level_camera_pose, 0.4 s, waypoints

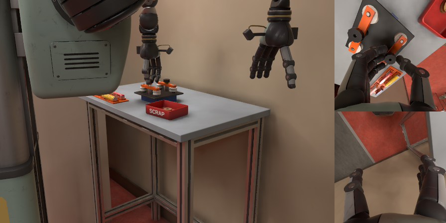R 291 170 903, 0 100 0, -29 0 96, 126, tips 0 -75 145, 23 74 147, 0 74 147, -23 74 147. L -72 254 1344, 0 100 0, -33 0 -94, 24, tips 0 22 145, 23 -15 147, 0 -20 147, -23 -18 146. Base. Camera 353, 0 28 96, 100 1 0
R573542476500600500471500596126t500500500i500500500m500500500r500500500 L482564586500600500467500406024t500500500i500500500m500500500r500500500 B500500500

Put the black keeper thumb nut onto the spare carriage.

L482565586500600500467500406009t500495498i500501500m500505499r500501499
